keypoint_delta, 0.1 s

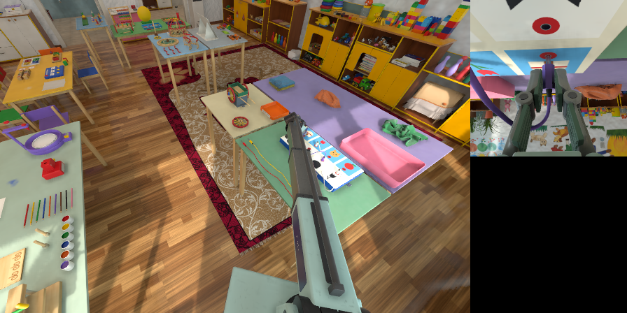R 471 861 980, 60 73 34, -50 0 87, 14. Base. Camera 944, 0 75 66, 100 0 0

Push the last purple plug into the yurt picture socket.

R500517500493502512507502488 B500500500
